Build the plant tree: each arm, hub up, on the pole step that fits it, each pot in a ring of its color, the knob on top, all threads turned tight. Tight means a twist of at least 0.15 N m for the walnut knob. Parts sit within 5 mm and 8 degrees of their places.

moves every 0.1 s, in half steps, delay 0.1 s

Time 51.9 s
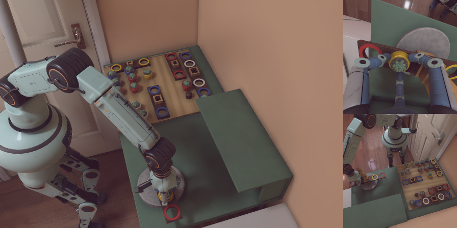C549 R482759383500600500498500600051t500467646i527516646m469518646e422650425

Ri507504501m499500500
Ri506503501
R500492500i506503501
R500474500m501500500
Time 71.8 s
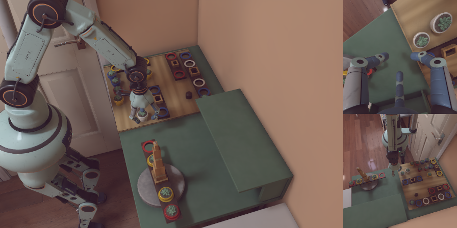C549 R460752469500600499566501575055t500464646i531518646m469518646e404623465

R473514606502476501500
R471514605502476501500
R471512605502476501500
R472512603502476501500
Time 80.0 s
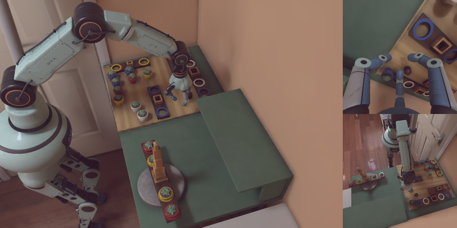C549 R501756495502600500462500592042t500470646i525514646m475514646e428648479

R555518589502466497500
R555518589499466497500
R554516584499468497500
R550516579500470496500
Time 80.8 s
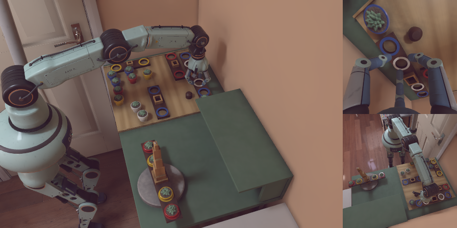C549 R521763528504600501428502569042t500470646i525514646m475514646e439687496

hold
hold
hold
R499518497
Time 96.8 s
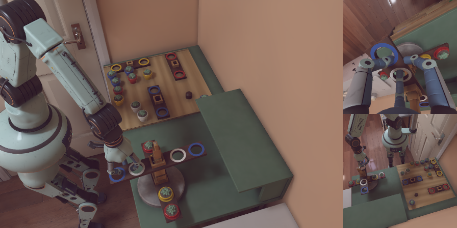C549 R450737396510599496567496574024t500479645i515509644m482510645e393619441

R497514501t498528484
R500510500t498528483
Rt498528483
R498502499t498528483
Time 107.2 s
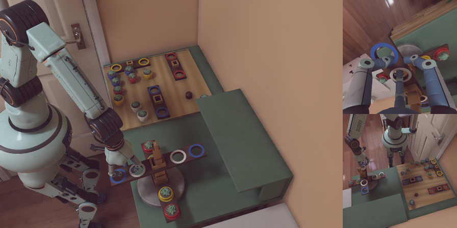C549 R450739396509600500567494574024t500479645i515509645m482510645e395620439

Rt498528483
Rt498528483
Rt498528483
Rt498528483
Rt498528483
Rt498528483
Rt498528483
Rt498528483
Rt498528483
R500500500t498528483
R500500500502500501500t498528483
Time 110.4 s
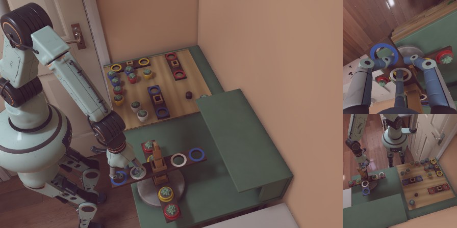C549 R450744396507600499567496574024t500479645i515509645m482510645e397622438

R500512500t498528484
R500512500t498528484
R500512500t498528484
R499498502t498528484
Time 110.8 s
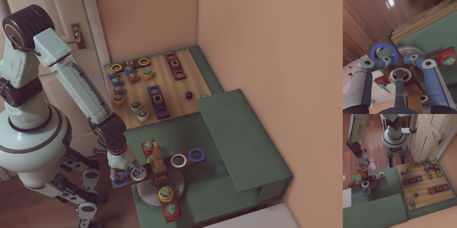C549 R450745396507600499567496574024t500479645i515509645m482510645e398623437

Rt498528484m529471471
Rt498528484
Rt498528484
Rt498528484
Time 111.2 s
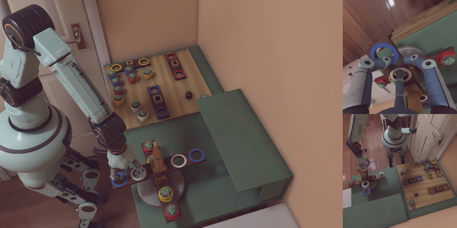C549 R450745397507600499567496574024t500479645i515509645m482510645e398623438

Rt498528484
R498498499500500500500t498528484
R500496500501500503500t498528484
R501498498500500504500t498528484
R501504498t498528484
R500510500t498528484
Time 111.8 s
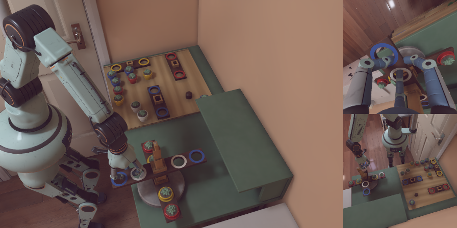C549 R450745396504600499567498574024t500479645i515509645m482510645e399623437

R500510500t498528484
R500510500t498528484
R500510500t498528484
R500512500t498528484
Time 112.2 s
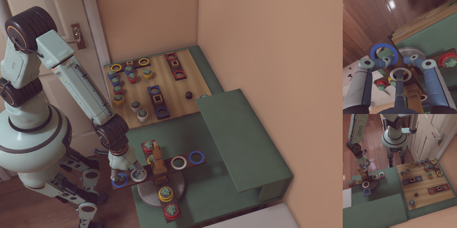C549 R450747396504600499567498574024t500479645i515509645m482510645e400624437

R500512500t498528484
R500510500t498528484
Rt498528484
Rt498528484
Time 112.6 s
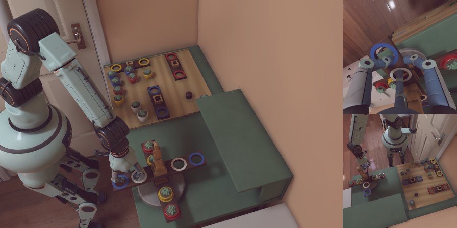C549 R450750396504600499567498574024t500479645i515509645m482510645e401625436

Rt498528484
Rt498528484
Rt498528484
Rt498528484
Rt498528484
Rt498528484
Rt499519491i490494495m523480483
Rt500505498i498498499m505494497
Rt500499500i501501500m499501500
Rt500497500i503502500m497501500
Rt500497500i503502500m497501500
hold
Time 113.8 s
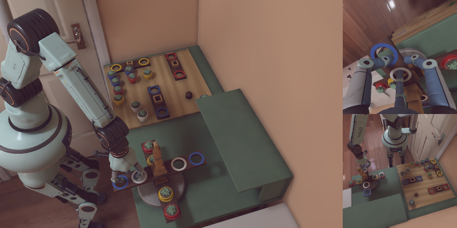C549 R450750396505600499567498574030t500475645i517510645m479512645e401625436

hold
Ri504502500m499501500
Rt500499501i505503501m498502501
Rt500498501i505503501
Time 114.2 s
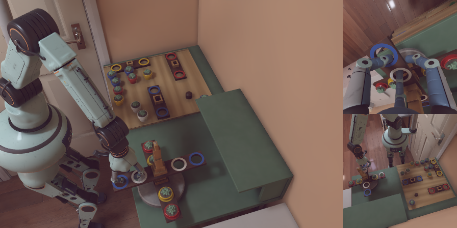C549 R450750396505600499567498574036t500474646i521512645m477513646e401625436

Rt500498501
Rt500498500m499501500
hold
Rt500499500
hold
R500496500t500493500i507504500m493504500
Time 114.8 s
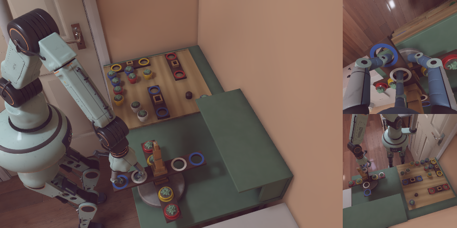C549 R450750396505600499567498574041t500471646i524514646m475514646e401625436

R500480500
R500466507500504500500
R500464526502512501500
R502472549502520501500
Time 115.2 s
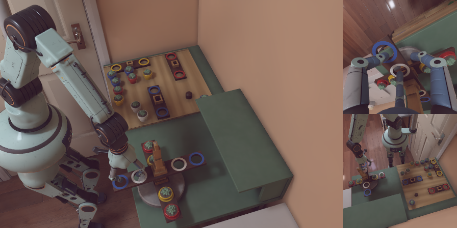C549 R450744399504600499570498571056t500464646i531518646m469518646e398622439

R504486576502528501500
R506498596502534501500
R506506603503536502500
R506512606503538502500
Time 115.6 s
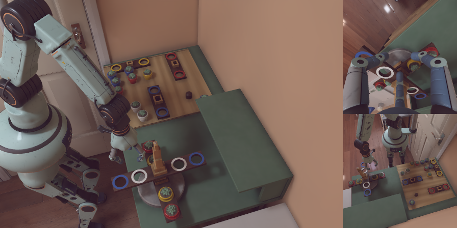C549 R451742415504600498583498556056t500464646i531518646m469518646e396619446

R507518604503538502500
R507520601504536500500
R507520601503536499500
R507522604502538501500
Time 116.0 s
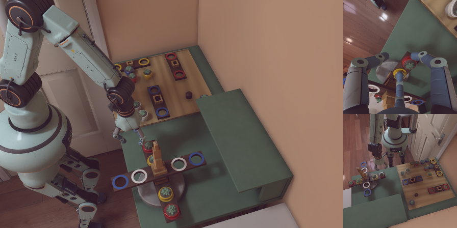C549 R452746437502600499595498530056t500464646i531518646m469518646e396618454

R509524602503538502500
R509526598504536500500
R510526601504536500500
R511526599503536502500
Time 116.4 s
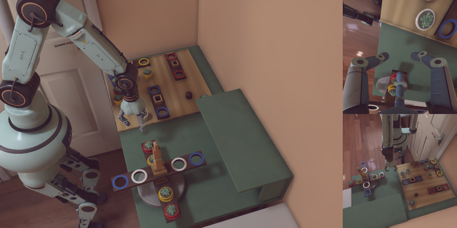C549 R454752459501600499600499503056t500464646i531518646m469518646e400620462

R512528597503536502500
R511526587502534501500
R508520566503524499500
R505514544503516499500
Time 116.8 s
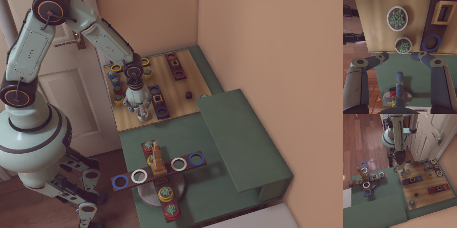C549 R456757479500600499597500477056t500464646i531518646m469518646e405624470

R503508518
R501502506
hold
hold
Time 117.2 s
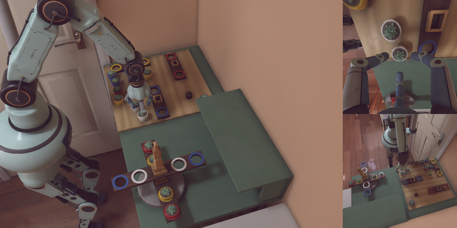C549 R456758483500600500596500473056t500464646i531518646m469518646e407625473

hold
R499510502
R498524503500502500500
R498536503
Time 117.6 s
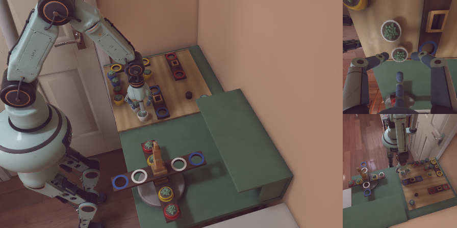C549 R456760484500600500596500473056t500464646i531518646m469518646e407625473

R501540503t500505500i496498500m505497500
R500536500t500502500i497499500m503498500
R500526500t500512497i484491495m516491495
R500514500t500504500i497498500m504498500
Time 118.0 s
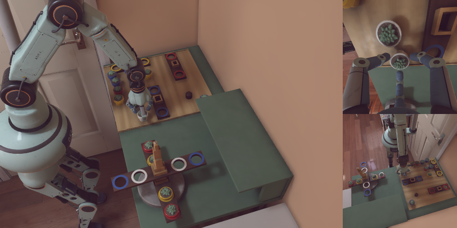C549 R456768484500600500596500472045t500469646i526515645m474515646e413631475

R500504500t500500501i502501501m498501501
Rt500510497i487493496m513493495
Rt500522490i472484485m529484484
R500498500t500530484i463479475m537479475
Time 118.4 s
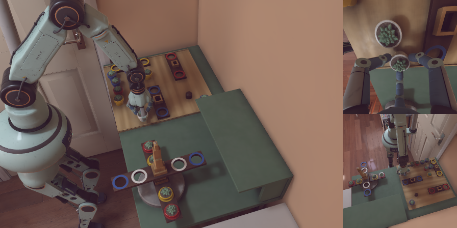C549 R456769484500600500596500472042t500471646i525514646m475514645e414631475

R500484500t500528485i464480476m536480476
R503470495t500527486m535480477
R511458476
R521454452
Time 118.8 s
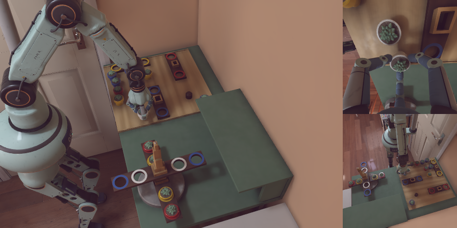C549 R457764483500600500596500472040t500473645i525514645m476514645e412629474

R533454433
R540456419500502500500
R542462411
R542466411
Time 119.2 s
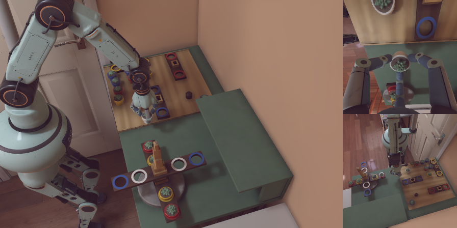C549 R464755468500600501596500471040t500473645i525514645m476514645e408625467

R543466409497502501500
R543468409
R544470407500502500500
R545470406500502500500
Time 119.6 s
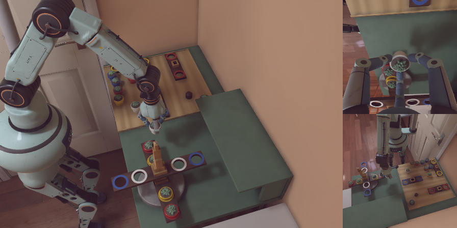C549 R473747448500600500595500470040t500473645i525514645m476514645e409626459

R545472410498502499500
R545472410498502499500
R545474410t500526487i464481476m536480477
R546474408498502499500
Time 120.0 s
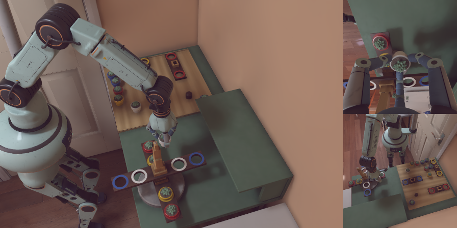C549 R483741428500600501595501469040t500473645i525514645m476514645e413630450

R545476415
R539482423498502499500
R531490439
R521496459
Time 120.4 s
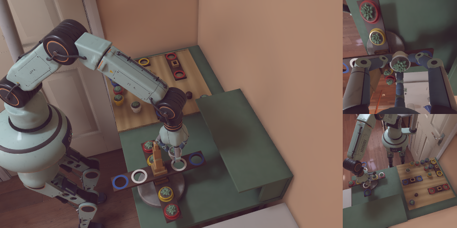C549 R493736410500600500595500467040t500473645i525514645m476514645e419638441

R510498480
hold
hold
hold
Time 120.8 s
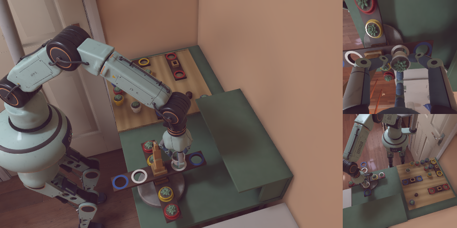C549 R494736406500600500595500467040t500473645i525514645m476514645e421641439

hold
R500512500
R500524500i463482475m536481476
R500536500
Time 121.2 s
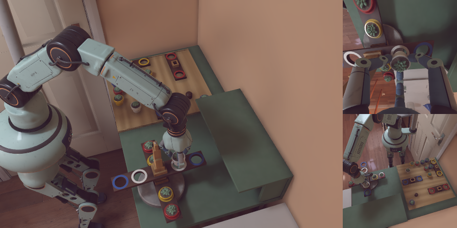C549 R495738406500600500595500467040t500473645i525514645m476514645e421641439

R500540500t500520491i471485483m529485484
R500536500t500507497i489494496m511494496
R500526500t500499500i501500500m499500500
R500512500t500497500i503501500m498501500
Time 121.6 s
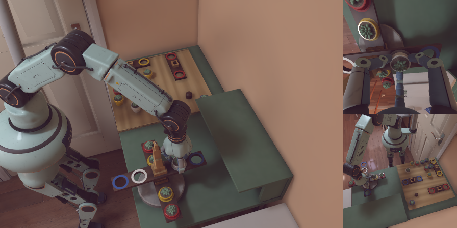C549 R495746406500600500595500467042t500472645i525515645m475515645e423644438

Rt500497500i503502500m497502500
hold
Rm499501500
R500498500t500498500i502501500m498501500
R500482500t500497501i502501501m498501501
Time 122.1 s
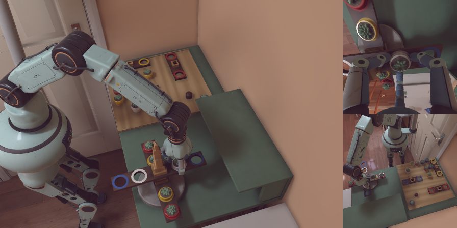C549 R495746406500600500595500467049t500468645i528517646m472516646e424645438

R499464502t500497501i502501501m498501501
R495450511t500497501
R488446526
R477458554500504500500
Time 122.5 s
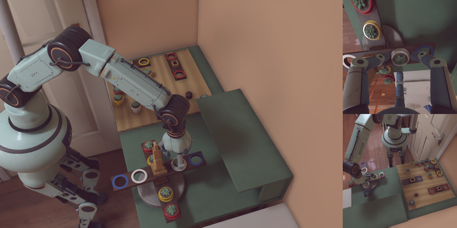C549 R493737409500600500595500467055t500465646i531518647m470518647e420639440

R466474580502508501500m499500500
R460492593502510501500
R460502598500514500500
R459512595501514503500
